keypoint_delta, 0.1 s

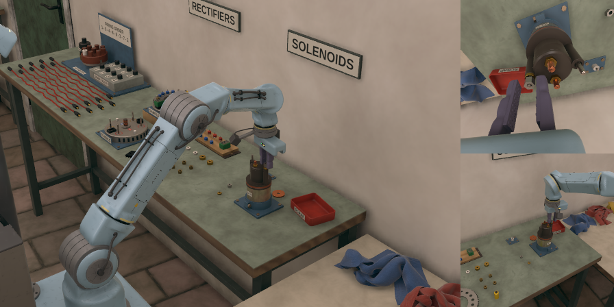R 90 914 1620, 0 100 0, -53 0 85, 22. Camera 1080, 0 48 88, 100 1 0

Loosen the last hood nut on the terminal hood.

R505500502480500494519500506
